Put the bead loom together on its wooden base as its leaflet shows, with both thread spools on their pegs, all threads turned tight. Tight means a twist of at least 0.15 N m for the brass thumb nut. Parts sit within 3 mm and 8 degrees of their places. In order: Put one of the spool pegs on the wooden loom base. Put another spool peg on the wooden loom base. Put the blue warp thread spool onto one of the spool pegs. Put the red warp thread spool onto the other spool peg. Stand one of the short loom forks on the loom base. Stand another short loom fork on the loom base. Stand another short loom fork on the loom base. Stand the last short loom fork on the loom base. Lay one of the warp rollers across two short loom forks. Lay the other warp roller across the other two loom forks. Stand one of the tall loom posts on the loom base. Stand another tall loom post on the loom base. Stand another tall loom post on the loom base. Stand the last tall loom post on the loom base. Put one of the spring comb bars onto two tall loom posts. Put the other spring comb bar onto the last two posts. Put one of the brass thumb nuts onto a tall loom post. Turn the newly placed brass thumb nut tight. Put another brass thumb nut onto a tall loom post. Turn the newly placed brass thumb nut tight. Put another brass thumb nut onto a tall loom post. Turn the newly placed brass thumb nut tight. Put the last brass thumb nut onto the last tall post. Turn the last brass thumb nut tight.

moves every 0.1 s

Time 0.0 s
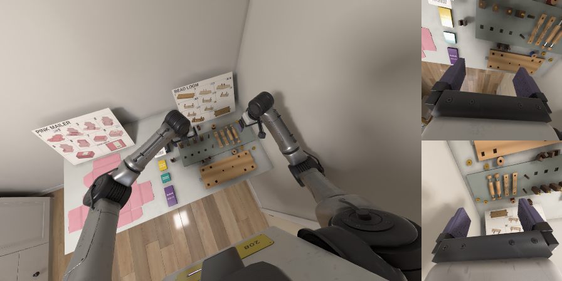C569 R548660332500600500407500464094e595643271 L468663313500600500593500536094e416622249 E479569

hold
B501500503
B504500510
B508500521
B512500533
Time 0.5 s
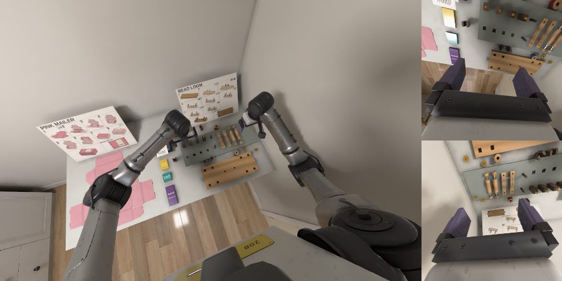C569 R546661333500600500407500463094e595643272 L466664314500600500593500537094e416622251 E479569

B516499543
B519499553
B523498561
B526497569
B529495574
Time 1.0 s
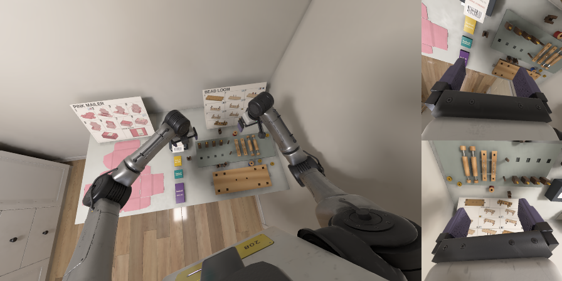C568 R546661338500600500408500461094e597643275 L466664317500600500592500539094e418622253 E479569

B530493579
B531491582
B531490584
B531488585
B530485584
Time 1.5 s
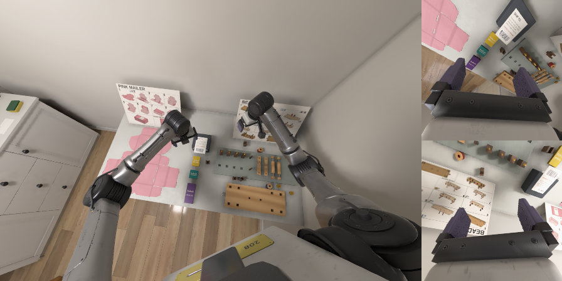C568 R547660337500600500408500462094e597642273 L467662317500600500592500538094e418621253 E479569

B527484580
B525484575
B522485570
B518485563
B515486554
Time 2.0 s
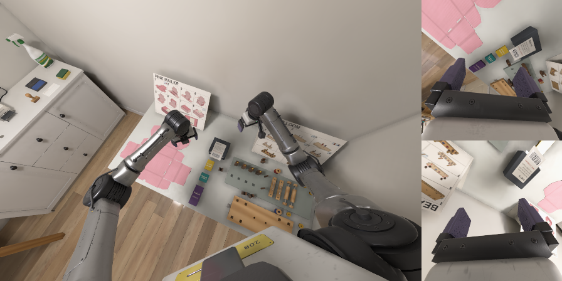C569 R549662333500600500408500462094e598644271 L469665312500600500592500539094e420623248 E479569

B512488545
B509491535
B506494525
B503496513
hold
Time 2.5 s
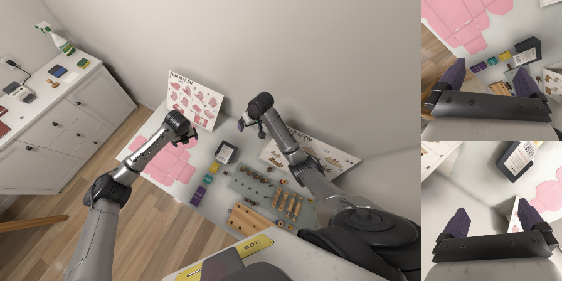C569 R546663328500600500407500464094e592646267 L465666309500600500593500536094e414625246 E479569

hold
hold
hold
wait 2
E498500
E484500
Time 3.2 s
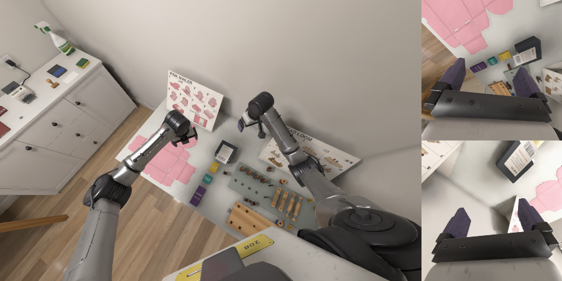C569 R545663328500600500407500464094e592646267 L465666309500600500593500536094e414625246 E479569

E457500
E422500
E389500
E364500
E351500
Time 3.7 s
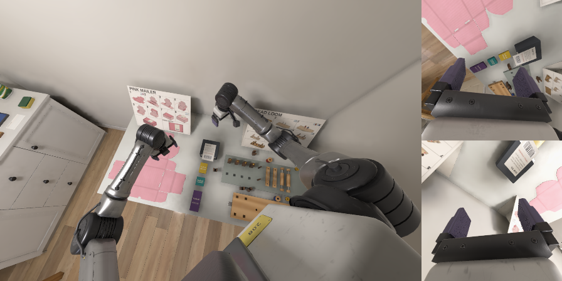C569 R517663339500600500423500437094e580646296 L446666296500600500577500563094e417625220 E456569

E350500
E364500
E389500
E423500
hold
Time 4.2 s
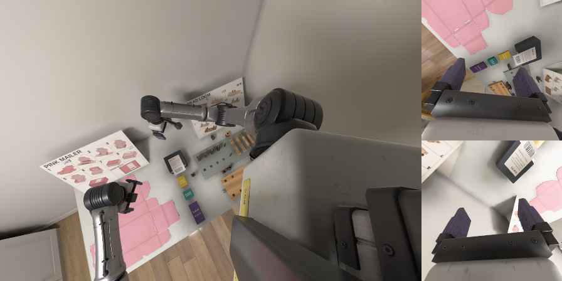C569 R442661328500600500483500401094e518643337 L417663250500600500517500599094e445622173 E418569

hold
hold
hold
hold
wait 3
R500501500501498501500
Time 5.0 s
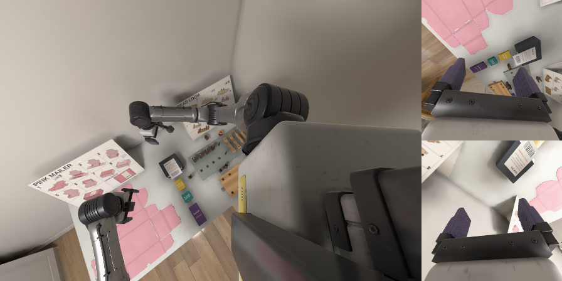C569 R433661321500600500493500400094e508643338 L416664240500600500507500600094e451622166 E414569

R499504500503495502500
R499507500505492503500e504494511
R500510500507488504500e505491517
R501513500508484505500e507488521
R504517499509481505500e509487523
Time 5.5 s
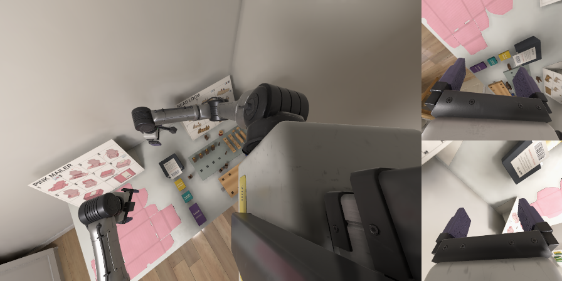C569 R433665321493599509510510401094e510640344 L416664240500600500507500600094e451622166 E414569

R508521499509478504500e511483526
R513526499510474504500e513481528
R519530500509471503500e515477530
R528533501508470501500e516475531
R536535503507469499500e517471531
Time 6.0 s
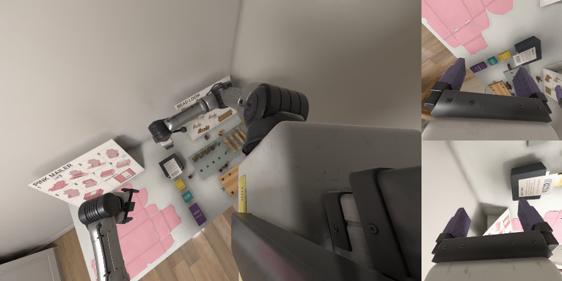C569 R441679320481596519552527419094e516630358 L416664240500600500507500600094e451622166 E414569

R545536505506468497500e517469530
R554535507504468495500e518467529
R562533510502470492500e518466528
R568529512500472491500e517465525
R571524514498474490500e517464522
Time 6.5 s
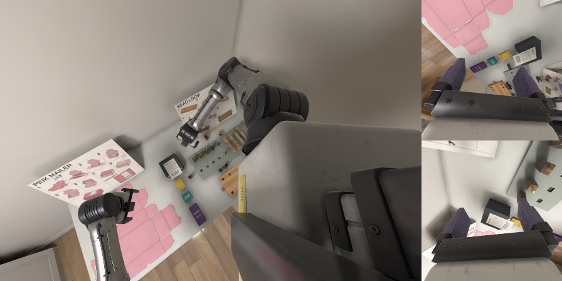C569 R469696324481597515589524460094e525613372 L416664240500600500507500600094e451622166 E414569

R572518515497477490500e516465519
R570512514496480490500e514467516
R565507513496484490500e512471513
R558503511496487491500e511475510
R548500509496490492500e510479508
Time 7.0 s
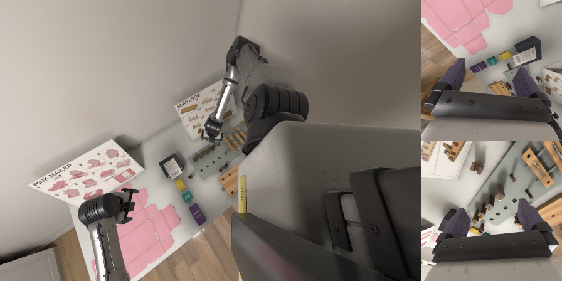C569 R503702331494600504599506492094e532597380 L416664240500600500507500600094e451622166 E414569

R537499507496493494500e506483506
R525498505497495496500
R512499503
hold
hold
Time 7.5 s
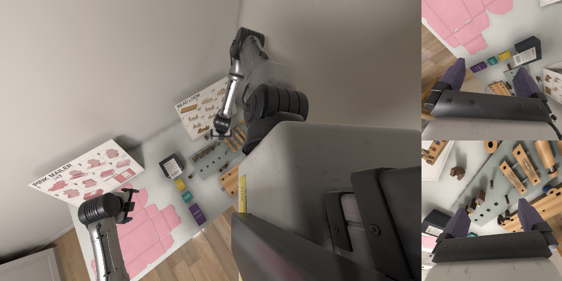C569 R515701334500600500600500499094e535592382 L416663240500600500507500600094e451622166 E414569

hold
R500509500500500500460
R501519500500500500460
R503532499500500500460
R504538500
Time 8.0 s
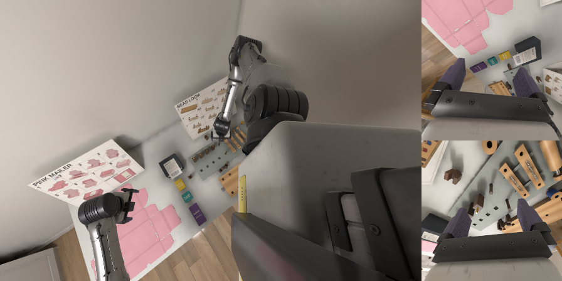C569 R515711334500600500600500499087e534597380 L416663240500600500507500600094e451622166 E414569

R503537500500500500460
R502530500500500500460
R500520500501500500460
R500512500501500500460
R500507501500500500468
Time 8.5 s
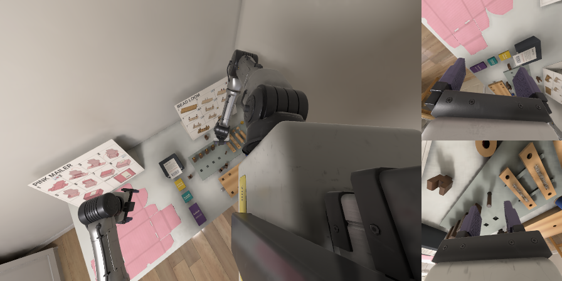C569 R516723334500600500600500499042e533608376 L416663240500600500507500600094e451622166 E414569

R500505501
hold
R500502499
R500501500
hold
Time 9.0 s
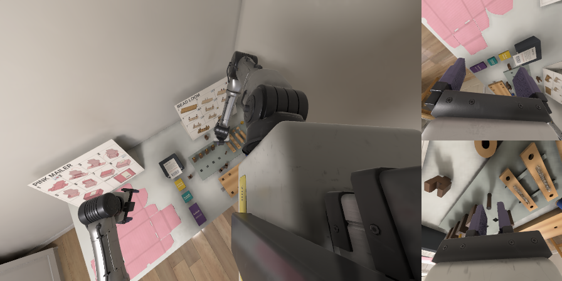C569 R516724334500600500600500499023e533609375 L416663240500600500507500600094e451622166 E414569

hold
R497509500
R495517501
R496517500
R499511501
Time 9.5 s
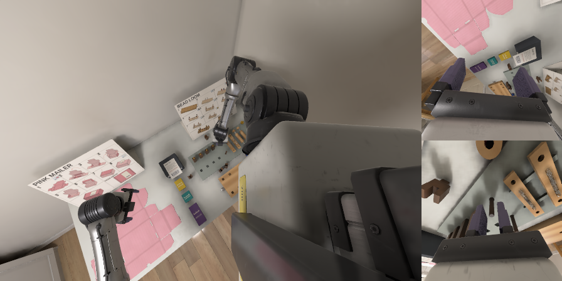C569 R515729334500600500600500499023e532613373 L416663240500600500507500600094e451622166 E414569

R500507500
R500505500500500500477
R500503500
R500502500
hold
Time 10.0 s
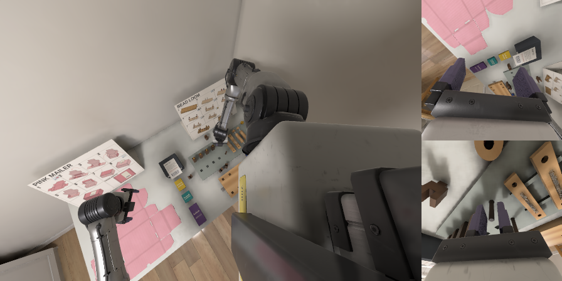C569 R515731334500600500600500499020e532615372 L416664240500600500507500600094e451622166 E414569

hold
hold
hold
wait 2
R500490500
R501478499
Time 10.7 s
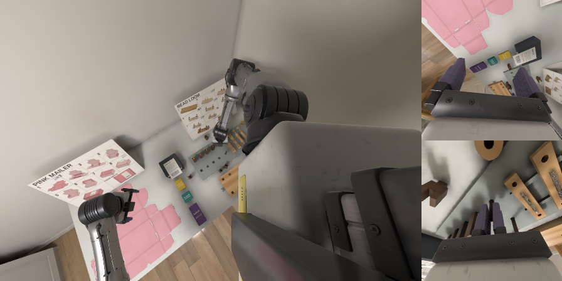C569 R515730334500600500600500499009e532614372 L416664240500600500507500600094e451622166 E414569

R505465494
R511460486
R522465472
R531477461
R536489452
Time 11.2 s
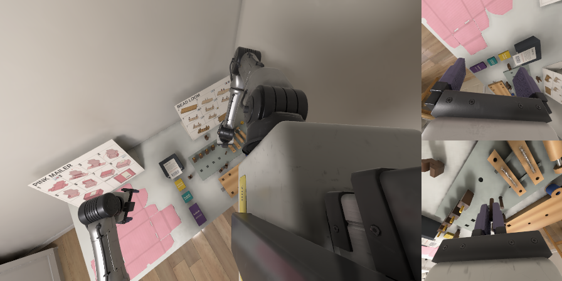C569 R523714324500600500600500499009e536606376 L416664240500600500507500600094e451622166 E414569

R538496450e511526485
R538500450
R538501450
R538500450
R538501450
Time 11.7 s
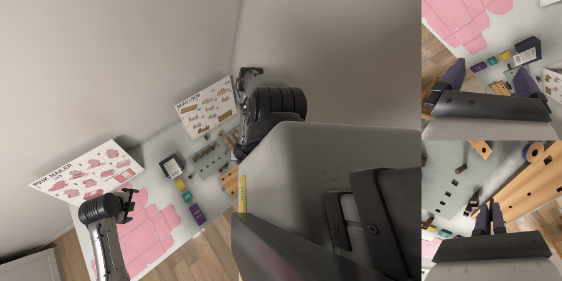C569 R542713298500600500600500499009e544621367 L416664240500600500507500600094e451622166 E414569

R535508455
R531516461
R520522474
R509525488
R502520498
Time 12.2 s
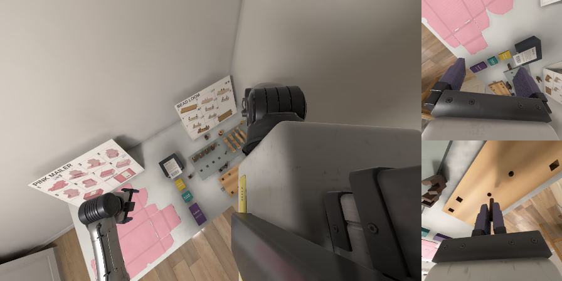C569 R555721282500600500600500499009e552635353 L416664240500600500507500600094e451622166 E414569

R500513500
R500507500
R499505501
R500503500
R500502500
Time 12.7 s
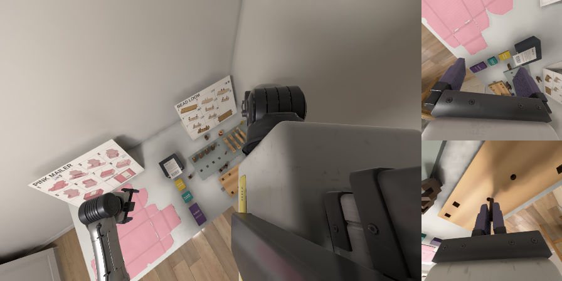C569 R555726282500600500600500499009e552636351 L416664240500600500507500600094e451622166 E414569

hold
hold
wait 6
R499501500e495502500
R497502500e494502499
R495503499
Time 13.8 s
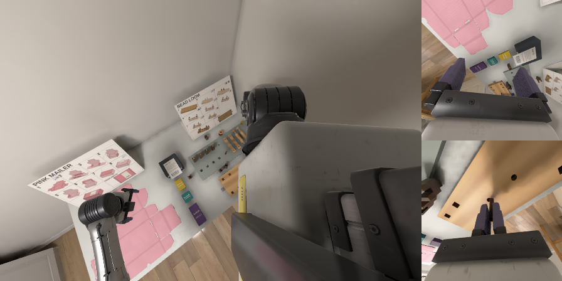C569 R555726282500600500600500499009e550636351 L416664240500600500507500600094e451622166 E414569

R496504499
R498506500
R499506500
R500508501
R500500500
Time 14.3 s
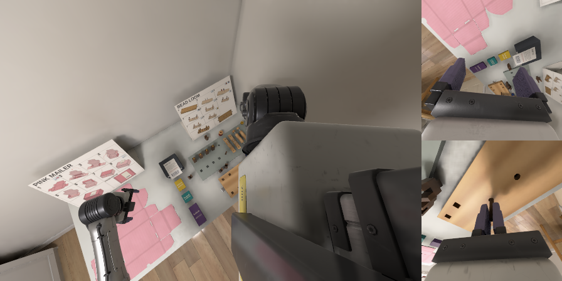C569 R554727281500600499600500499009e550637350 L416664240500600500507500600094e451622166 E414569

hold
hold
hold
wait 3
R499501500
R498503499
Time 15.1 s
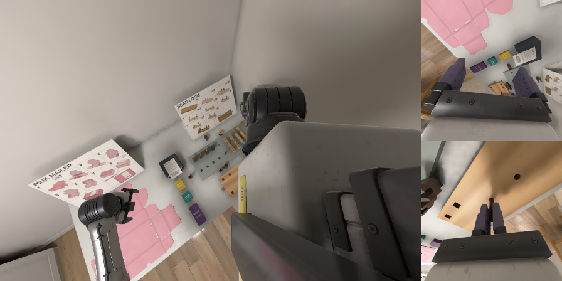C569 R554727282500600500600500499009e550637350 L416664240500600500507500600094e451622166 E414569

R498504499
R498507499
R498509499
R499500500500500500500
hold
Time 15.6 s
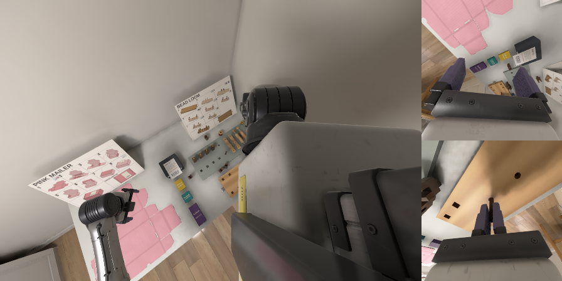C569 R553728281501600500600499499009e550637350 L416664240500600500507500600094e451622166 E414569

hold
hold
hold
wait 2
R499501500499500500500
R499502500
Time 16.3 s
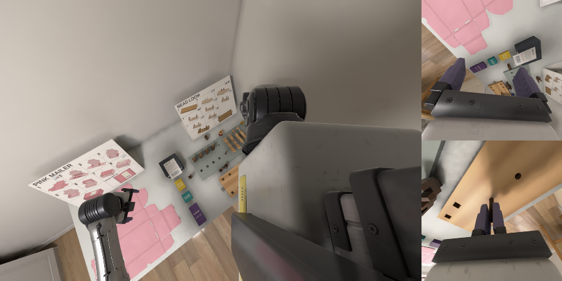C569 R553728281500600499600500499009e550637350 L416664240500600500507500600094e451622166 E414569

R499503501
R500503500
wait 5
R499503500
R499502501
hold
R500503502
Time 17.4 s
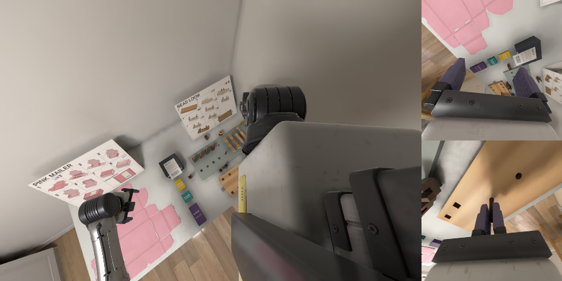C569 R553728281501600499600499499009e549637351 L416664240500600500507500600094e451622166 E414569

hold
R501503501
hold
R501502501
R501502500
R501503499
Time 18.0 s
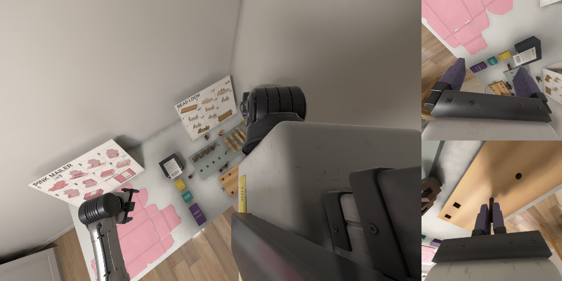C569 R553728281500600499600500499009e550637350 L416664240500600500507500600094e451622166 E414569

hold
R500503499500500500500
R499502499
hold
R498502499
R497503499
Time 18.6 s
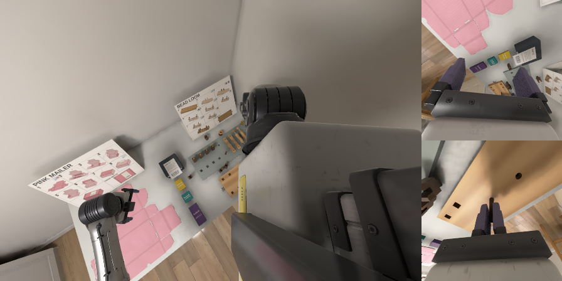C569 R553728281501600500600499499009e550637350 L416664240500600500507500600094e451622166 E414569

R497503500
R497503501
R497502502
hold
R497503502
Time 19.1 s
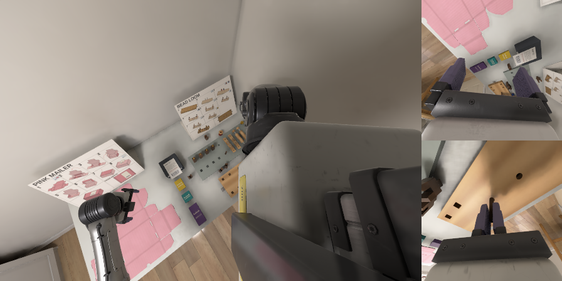C569 R553728281501600499600499499009e549637351 L416664240500600500507500600094e451622166 E414569

R498503503
R500503503
hold
R501503503
R502503503
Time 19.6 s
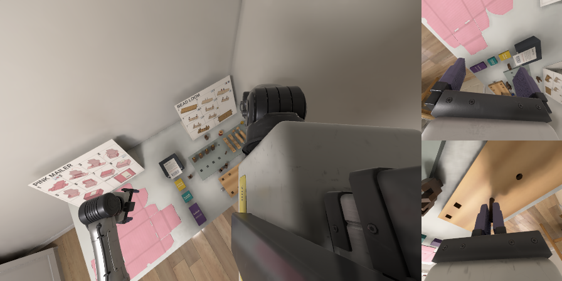C569 R553728282500600498600500499009e550637351 L416664240500600500507500600094e451622166 E414569

R503503502
R503503501
R504502500
R504503500
R505503499
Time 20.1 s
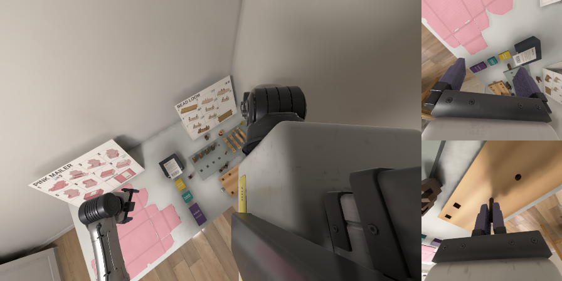C569 R553728282499600499600501499009e550637351 L416664240500600500507500600094e451622166 E414569

R503503497
R502502497
R501502497
R501502496
R500503497
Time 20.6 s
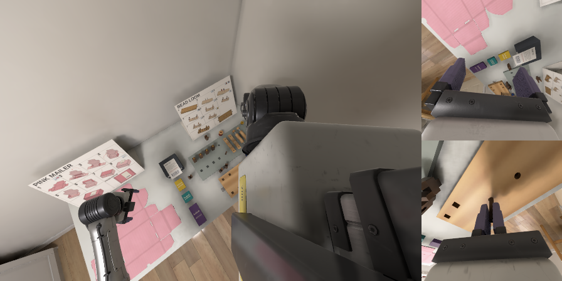C569 R554728281500600500600500499009e550638350 L416664240500600500507500600094e451622166 E414569

R498503497
hold
R497502498
R496502499
R495502499
